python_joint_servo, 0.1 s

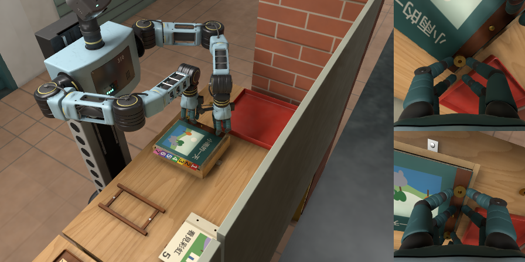R joints 93 -10 -98 84 -87 82 169, 350 141 94, 0 0 -100, -24 97 0, 19, tips 19 -17 130, 19 19 131, -19 12 130, -19 -13 130. L joints 85 40 -90 98 -94 87 -169, 484 150 94, 0 0 -100, -68 73 0, 19, tips 18 18 131, 19 -17 132, -19 -13 130, -19 12 131. Torso joints 681. Base. Camera 955 -671 1048, -41 57 -71, 84 54 -5
right.servo_j([1.615, -0.172, -1.714, 1.462, -1.514, 1.428, 2.951])
right.gripper.move(0.019)
right.move_thumb(0.019, -0.017, 0.130)
right.move_index(0.019, 0.019, 0.131)
right.move_middle(-0.019, 0.012, 0.130)
right.move_ring(-0.019, -0.013, 0.130)
left.servo_j([1.489, 0.704, -1.571, 1.716, -1.642, 1.524, -2.944])
left.gripper.move(0.019)
left.move_thumb(0.018, 0.018, 0.131)
left.move_index(0.019, -0.017, 0.132)
left.move_middle(-0.019, -0.013, 0.130)
left.move_ring(-0.019, 0.012, 0.131)
torso.move(0.681)
base.move(0.000, 0.000, 0.000)

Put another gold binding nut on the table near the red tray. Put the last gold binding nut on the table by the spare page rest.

right.servo_j([1.615, -0.176, -1.712, 1.460, -1.514, 1.430, 2.891])
right.gripper.move(0.003)
right.move_thumb(0.019, -0.012, 0.129)
right.move_index(0.019, 0.010, 0.128)
right.move_middle(-0.019, 0.006, 0.128)
right.move_ring(-0.019, -0.009, 0.128)
left.servo_j([1.488, 0.708, -1.569, 1.723, -1.642, 1.525, -2.884])
left.gripper.move(0.001)
left.move_thumb(0.018, 0.007, 0.127)
left.move_index(0.019, 0.001, 0.124)
left.move_middle(-0.019, -0.001, 0.125)
left.move_ring(-0.019, 0.000, 0.125)
